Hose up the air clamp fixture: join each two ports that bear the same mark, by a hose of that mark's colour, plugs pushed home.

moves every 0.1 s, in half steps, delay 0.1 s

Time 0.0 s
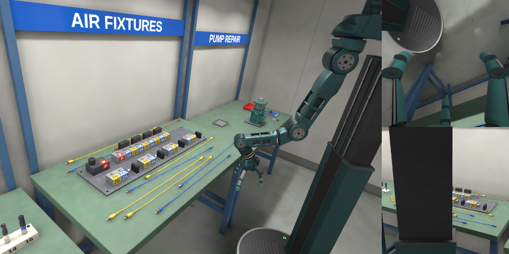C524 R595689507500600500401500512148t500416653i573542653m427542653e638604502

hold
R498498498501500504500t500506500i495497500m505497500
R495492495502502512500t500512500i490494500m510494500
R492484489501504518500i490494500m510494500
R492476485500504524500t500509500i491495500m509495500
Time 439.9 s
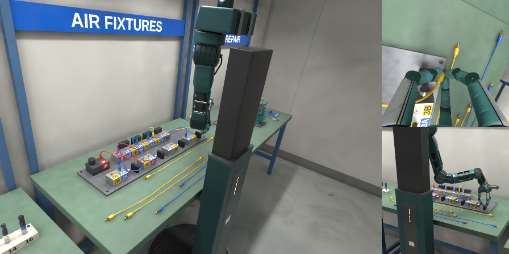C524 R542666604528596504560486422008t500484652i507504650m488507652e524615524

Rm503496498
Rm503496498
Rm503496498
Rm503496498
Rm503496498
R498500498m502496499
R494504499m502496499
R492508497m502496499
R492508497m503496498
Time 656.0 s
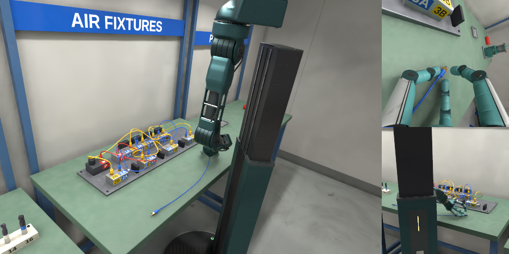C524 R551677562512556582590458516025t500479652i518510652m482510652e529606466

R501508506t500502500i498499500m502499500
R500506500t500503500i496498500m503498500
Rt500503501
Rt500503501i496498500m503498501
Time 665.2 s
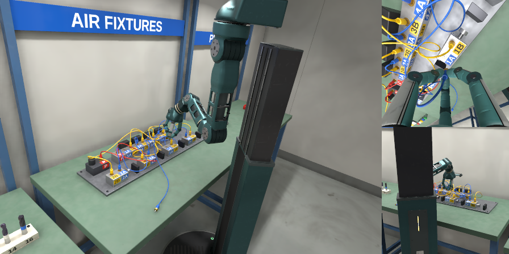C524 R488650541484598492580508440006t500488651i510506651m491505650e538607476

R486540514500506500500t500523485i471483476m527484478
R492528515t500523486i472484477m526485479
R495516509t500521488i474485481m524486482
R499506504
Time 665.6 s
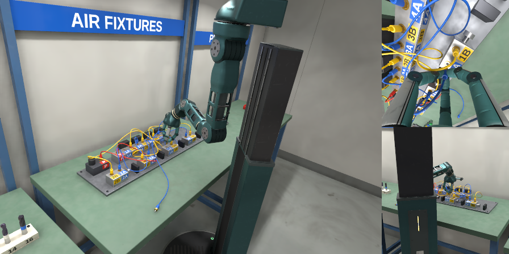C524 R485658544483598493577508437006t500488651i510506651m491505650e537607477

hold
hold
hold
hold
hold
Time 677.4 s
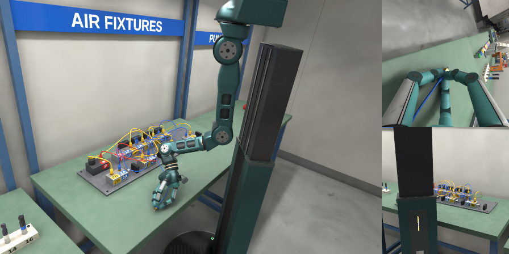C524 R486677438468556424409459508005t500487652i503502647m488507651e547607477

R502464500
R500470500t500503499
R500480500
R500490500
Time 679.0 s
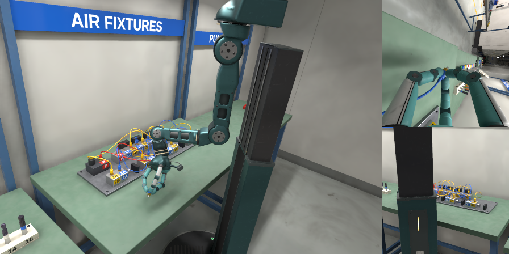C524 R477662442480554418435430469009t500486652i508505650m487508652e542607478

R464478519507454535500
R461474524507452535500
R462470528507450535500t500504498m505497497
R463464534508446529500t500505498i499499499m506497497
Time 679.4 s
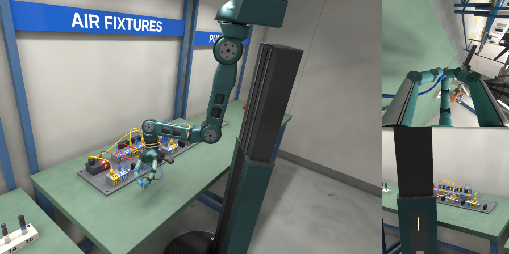C524 R469657447494555417469420449009t500486652i508505650m487508652e534607479

R465460537509442523500t500504499i499500500m505497498
R464460544511440521500i500500501m504498499
R465464548513440520500
R465472552522444515500m504498498
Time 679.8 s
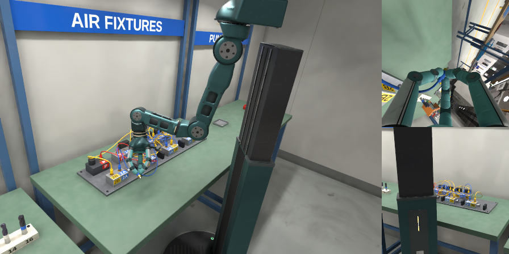C524 R462649455518562423507422438009t500486652i508505650m487508652e520606480

R468478555536452511500i500500499m505497497
R468484555542456512500t500504498i499499499m506497497
R469490553542460512500t500503498i500500499m504497498
R472502546546470509500t500504498
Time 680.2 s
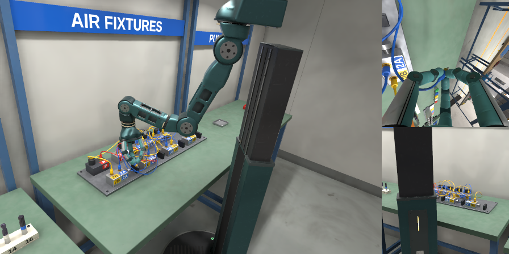C524 R456646467534580450537440429008t500486653i508504650m487507652e508602480

R477518538548484511500t500503498i501500500
R482538529548494513500t500504498i499500500m505497498
R487554520548498513500
R492560511538504509500
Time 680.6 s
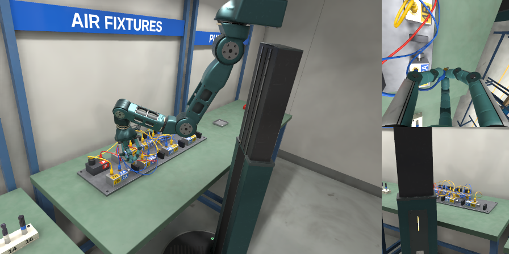C524 R451651476531594484549470418009t500486652i508505650m487507652e506602477

R496558503525508504500t500505498m506497497
R496552501512508502500t500504498i501500500m504497497
R494544499506504501500i501501501m504498498
R494528501t500503499
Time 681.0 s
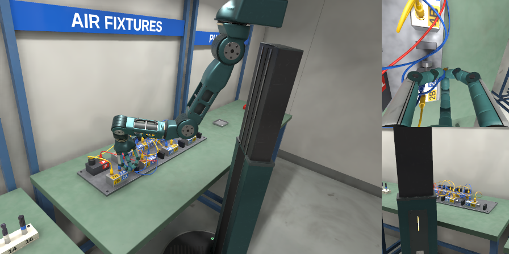C524 R450663477528596498546485412008t500486652i507504649m487507652e507602474

R498512500
hold
hold
hold
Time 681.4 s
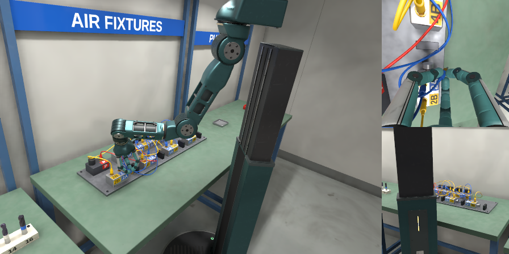C524 R449665477528596499546486412009t500486652i508505650m487507652e506602473

hold
R498504498500502500500i501500500m503498499
R495506497
R493506495
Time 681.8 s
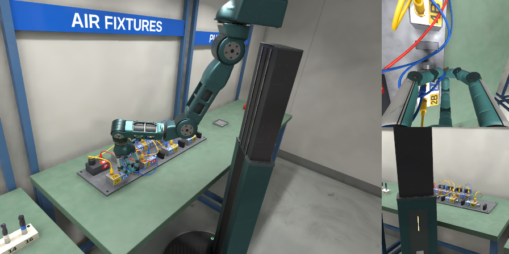C524 R449666477528596499545486412009t500486652i509505650m487507652e506602473

R492508497
R492510497
R490512497500500500500t500502499
R492510497
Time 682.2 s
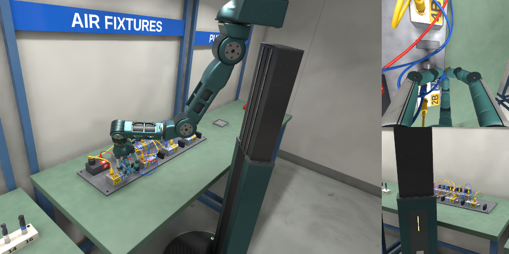C524 R448666477528596499545486412010t500486652i510506651m487508652e505601473

R494506499m502499499
Rt500501499i498499499
R496502501m499501500
hold
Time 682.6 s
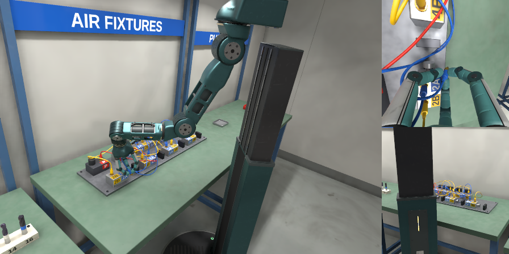C524 R448667476528596499545486412011t500486652i512507652m488507652e504601473

Rt500501500
Rm501499500
hold
Rt500504498i495497497m504498498
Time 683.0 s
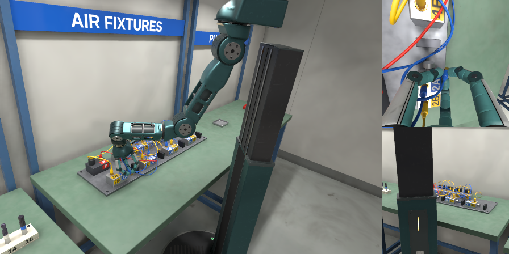C524 R448668476528596499545486412011t500486652i512507652m488507651e504601473

Rt500514493i482490489m516491490
Rt500525485i470483477m528484478
Rt500530479i464479467m534480468
Ri465480468
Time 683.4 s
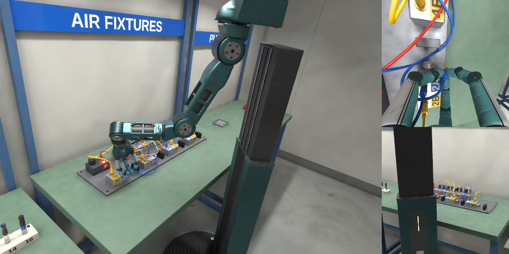C524 R448668476528596499545486412007t500488651i510506651m490506650e504601473

hold
R498494502m533481470
R506478501
R516458500500500502500
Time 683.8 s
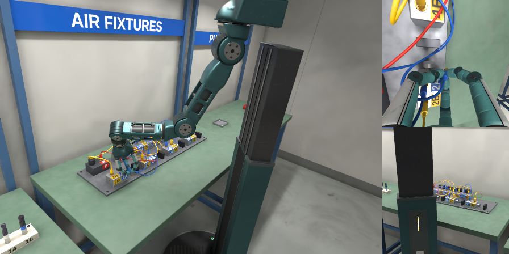C524 R448667476528596499545486412006t500489651i510506651m491505650e504601473

R518442499501502508500t500524484i470483475m528484477
R512432502502506516500t500522486i473484479m526485480
R505430505504512530500t500525484i470482475m529483476
R499430508506518544500t500528481i467481470m532482472
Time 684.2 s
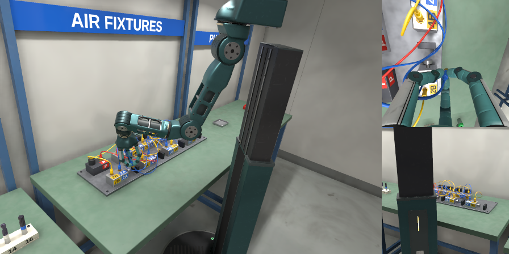C524 R450655477519598499543491410006t500488651i510506651m490506650e510603474

R494432513506520552500t500529480i465480468m533481470
R491436520505522550500
R483438539505524532500
R474438560502526512500
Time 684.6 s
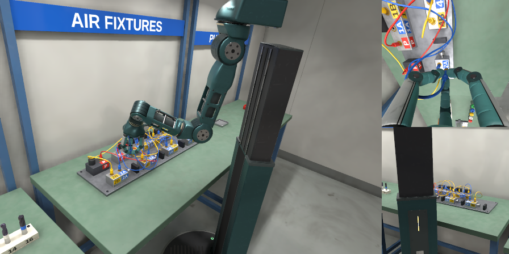C524 R448641480485599502530507405006t500489651i510506651m491505650e522606475

R467446580500526502500
R465460592502524498500t500527482i468481472m531482473
R467478594502524498500t500522486i473485479m525485480
R472490587500522500500t500521488i474485481m524486482
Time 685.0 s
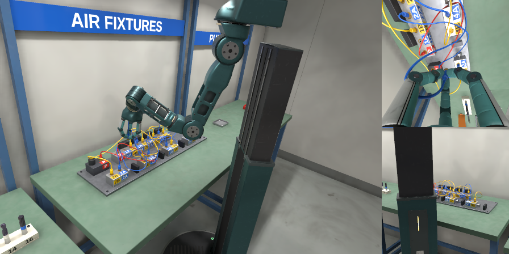C524 R441630497484598506512508401006t500489651i510506651m491505650e514604477

R475500580500520500500
R479504574502518500500t500522486i473484479m526485480
R479506564502516500500t500521487i474485480m524486482
R481508551502514502500t500524484i471483476m528484478
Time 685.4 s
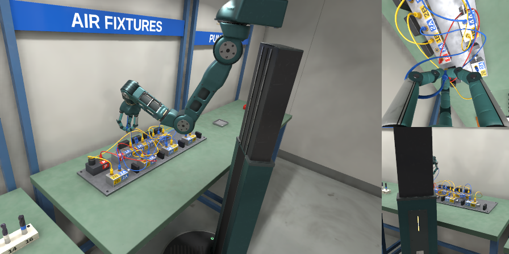C524 R436631514485599508498507400006t500488651i510506651m490505650e505601482

R489506532t500521487i474485480m524486482
R496504515500504500500
hold
hold
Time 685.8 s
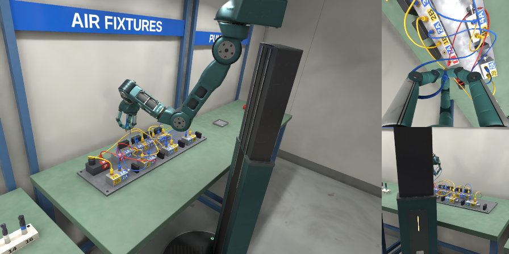C524 R434632520485599509492507401006t500488651i510506651m490506650e502600485

hold
R500500500
hold
hold
R500512502500502498500
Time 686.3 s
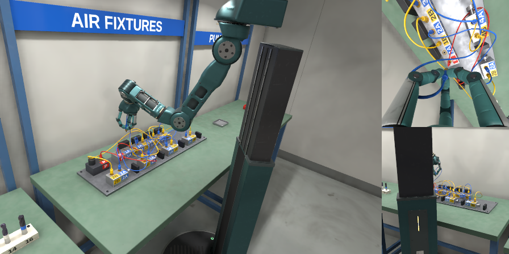C524 R434632520485599509492508401006t500488651i510506651m490506650e502600485

R501524504499504496500
R499534506499504496500
R495538509499506494500
R495544509
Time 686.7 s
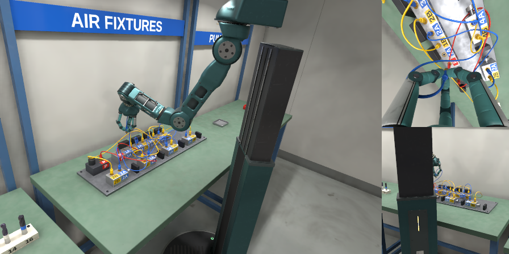C524 R434636520487599509490508401006t500488651i510506651m490506650e501599485

R494544511499504496500
R496544511
R494538511t500523486i472484478m526485480
R493534509t500521487i474485480m524486481
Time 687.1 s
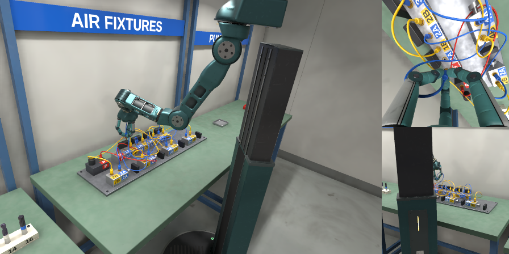C524 R433645523491599508487507401006t500488651i510506651m490506650e500599486

R493526507
R495516505
hold
R500502502
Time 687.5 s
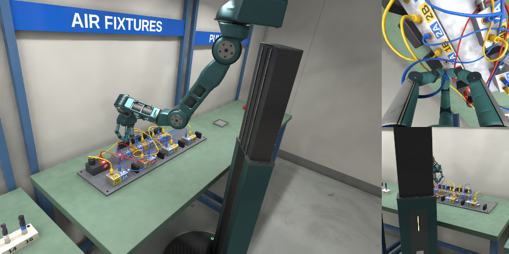C524 R431651524491599508488507401006t500488651i510506651m490506650e499598487

hold
hold
hold
R498508500
R496518501500502502500
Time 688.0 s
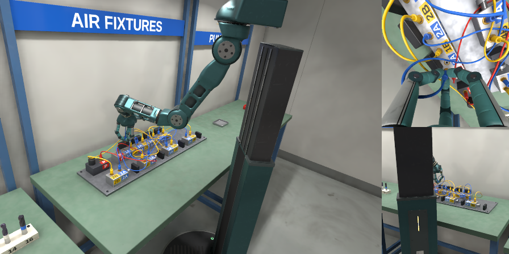C524 R431651524491599508488507401006t500488651i510506651m490506650e499598487

R494524501502504502500
R494526501502504502500
R494524501502504502500
R496520501
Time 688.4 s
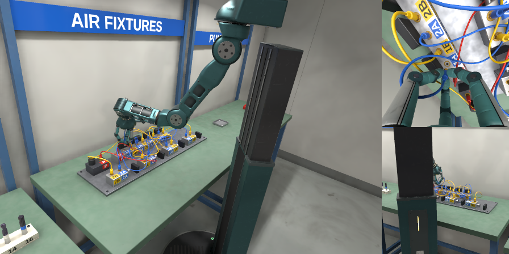C524 R430656525490599510485508401006t500488651i510506651m490506650e498598487

R498512500
hold
hold
R500500500
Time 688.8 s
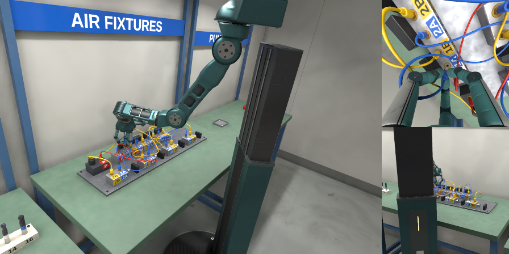C524 R430659525490599510484509402006t500488651i510506651m490506650e497597487

hold
hold
hold
R502504500502500502500
R504508497505500503500
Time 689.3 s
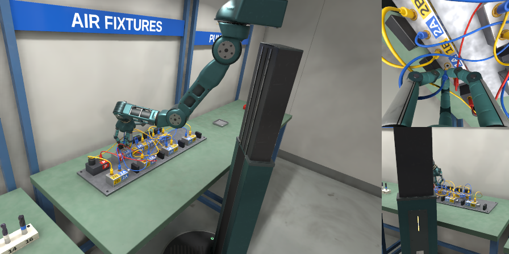C524 R430659525489599510484509402006t500488651i510506651m490506650e497597487

R504510497
R500508500
R500506500
R500506500
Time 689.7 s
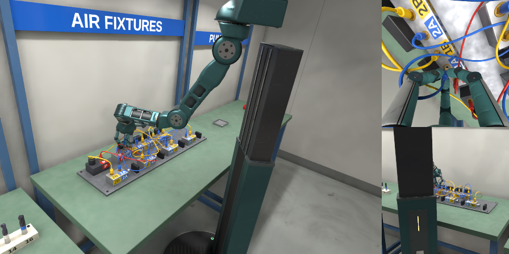C524 R430660525488599512484510402006t500488651i510506651m490506650e498598487

R500506500
R500506500
R500506500
R500508500
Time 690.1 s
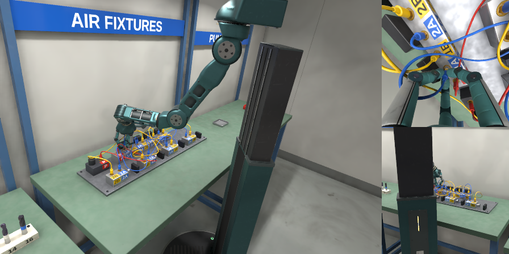C524 R430662525488599512484510402006t500488651i510506651m490506650e498598487

Rt500523486i472484478m526485480
R500508500t500525483i469482474m529483476
Rt500528481i467481470m532481472
Rt500529480i465480468m533481470
